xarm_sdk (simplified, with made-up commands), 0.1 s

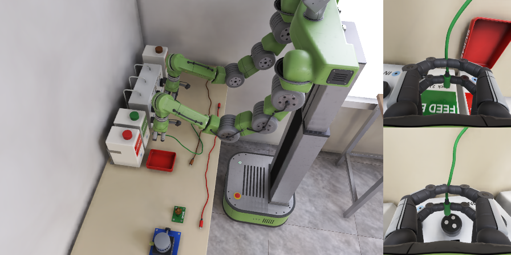R 591 -75 85, 15 3 -99, 6 100 4, 0, tips 21 -5 130, 18 8 132, -18 11 130, -18 -12 130. L 592 176 85, 15 -1 -99, -7 100 -2, 0, tips 18 4 129, 18 -5 130, -18 -11 129, -18 12 129. Base. Camera 292 981 1242, 11 -60 -79, -99 -17 -1
right.set_servo_cartesian([590.6, -74.9, 84.9, 177.5, 8.3, 176.1])
right.set_gripper_position(0)
right.move_thumb(21.2, -4.6, 130.5)
right.move_index(18.4, 7.8, 132.1)
right.move_middle(-18.4, 11.2, 130.0)
right.move_ring(-18.4, -12.0, 130.0)
left.set_servo_cartesian([592.0, 176.4, 85.1, -179.0, 8.6, -175.8])
left.set_gripper_position(0)
left.move_thumb(18.5, 3.6, 129.1)
left.move_index(18.4, -5.2, 129.9)
left.move_middle(-18.4, -11.2, 129.0)
left.move_ring(-18.4, 11.9, 128.9)
base.move(0.0, 0.0, 0.0)

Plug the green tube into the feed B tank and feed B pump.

right.set_servo_cartesian([601.4, -72.1, 46.6, 179.0, 6.0, 179.3])
right.move_thumb(18.0, 22.6, 102.1)
right.move_index(18.4, -33.4, 85.1)
right.move_middle(-18.4, -27.6, 91.4)
right.move_ring(-18.4, 27.1, 91.0)
left.set_servo_cartesian([602.6, 173.3, 45.7, -179.7, 5.9, -178.9])
left.move_thumb(18.8, -19.7, 105.8)
left.move_index(18.4, 31.2, 90.4)
left.move_middle(-18.4, 26.5, 93.2)
left.move_ring(-18.4, -26.2, 93.6)
base.move(0.1, -0.1, 0.0)
